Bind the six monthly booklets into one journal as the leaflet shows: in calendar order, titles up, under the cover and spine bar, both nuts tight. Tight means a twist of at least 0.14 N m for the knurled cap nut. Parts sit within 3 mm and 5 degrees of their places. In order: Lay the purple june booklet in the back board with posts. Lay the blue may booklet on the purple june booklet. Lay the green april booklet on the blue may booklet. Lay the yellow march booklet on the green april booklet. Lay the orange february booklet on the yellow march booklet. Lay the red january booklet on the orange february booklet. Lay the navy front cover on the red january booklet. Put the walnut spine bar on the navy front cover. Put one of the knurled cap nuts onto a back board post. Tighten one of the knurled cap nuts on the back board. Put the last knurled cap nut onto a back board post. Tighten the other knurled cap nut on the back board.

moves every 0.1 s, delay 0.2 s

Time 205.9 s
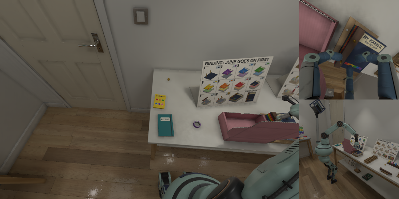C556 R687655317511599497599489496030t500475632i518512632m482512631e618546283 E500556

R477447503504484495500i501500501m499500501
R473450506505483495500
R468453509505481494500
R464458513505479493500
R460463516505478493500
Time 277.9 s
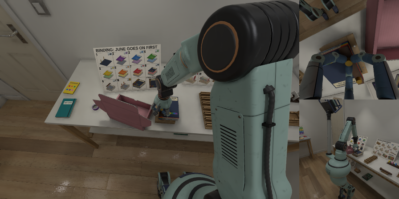C556 R523664339501600499454501589012t500485631i512505632m488507632e540529294 E500556

R501500500500556500500
R501501500500556500500
R501501499500555500500
R501500499499555500500
R501501499499555499500
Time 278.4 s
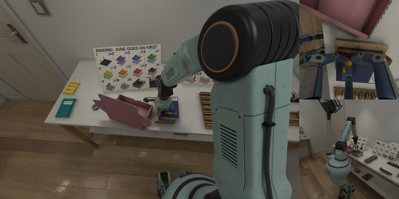C556 R523664339500600499554500584012t500485631i512505632m488506632e540529294 E500556

R501501499500556499500
R500501499500556499500
R500501499500554500500
R500500499500554500500
R500500499500554499500
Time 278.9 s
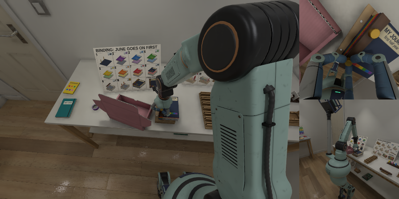C556 R523664339500600499600499493012t500485631i512505632m488506632e540529294 E500556

R500501499500544499500t500505498i493499497
R500501499500530500500
R500501500500517500500
hold
hold
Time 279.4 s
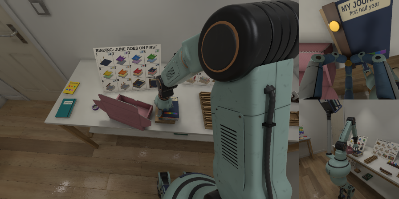C556 R523664339500600499560499420012t500485632i512505632m487506632e541529294 E500556

hold
R499501500500494500500t500502499i496499499m504497498
R499500500500486500500t500499500i499500500m501500500
R500500500500469500500t500498500i502501500m498501500
R500501500500452500500t500497500i503501500m497502500
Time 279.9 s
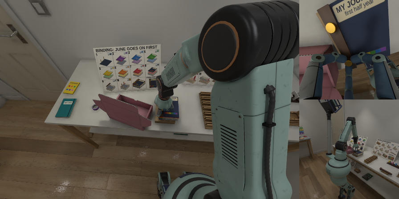C556 R523664339500600499558499419012t500485632i511506632m487506632e540529294 E500556

R500501500500445501500
R500500500500444501500m499501500
R500499500500444501500t500501500i501500499
R499500500500443500500t500501500
R499500500500443500500
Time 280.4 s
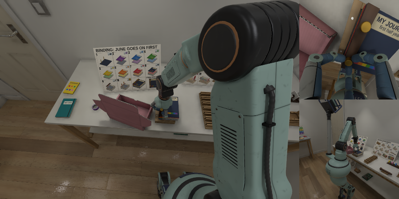C556 R523664339500600499599500489019t500481632i514507632m484508632e541529294 E500556

R500500500500444501500
R500500500500445501500
R500500500500444501500
R500499500500444501500
R500499500500445501500
